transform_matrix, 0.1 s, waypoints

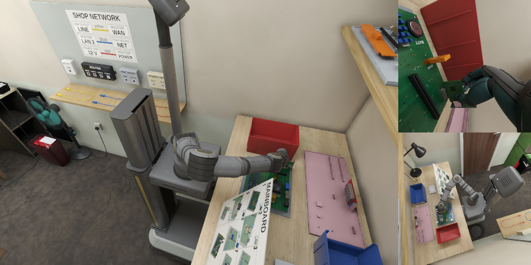R 490 148 70, 50 23 -83, -7 97 22, 14, tips 12 26 105, 20 53 105, 5 53 105. Base. Camera 317 -535 839, -25 68 -69, 95 32 -3
matrix: -0.862 -0.067 0.503 0.490 0.056 0.973 0.225 0.148 -0.504 0.222 -0.834 0.070; gripper: 0.014; thumb: 0.012 0.026 0.105; index: 0.020 0.053 0.105; middle: 0.005 0.053 0.105
base: 0.000 0.000 0.000

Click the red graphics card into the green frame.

matrix: -0.856 -0.071 0.512 0.490 0.055 0.972 0.227 0.147 -0.514 0.222 -0.828 0.079; gripper: 0.015; thumb: 0.012 0.026 0.104
base: 0.000 0.001 0.000
